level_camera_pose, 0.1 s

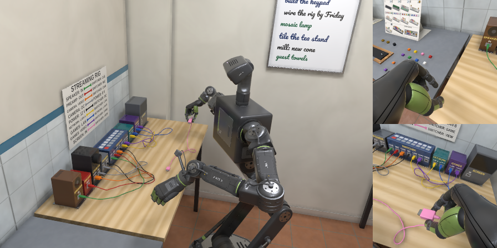R 56 843 1898, -9 92 -37, -96 2 27, 8, tips 17 30 125, 16 60 125, 7 45 63, -10 43 56, -22 42 51. L -84 844 1098, -29 87 39, 81 1 58, 10, tips 15 -29 124, 15 -65 126, 6 -43 74, -10 -40 66, -21 -39 59. Base. Camera 1826, 2 42 91, 100 -4 0
R514711725491592463404502527008t500500500i500500500m500500500r500500500l500500500 L479711525471587539581501558010t500500500i500500500m500500500r500500500l500500500 B500500500

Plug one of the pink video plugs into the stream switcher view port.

R514711726490592463405501530000t501513497i501487496 Lt499499500m500501499r500500499
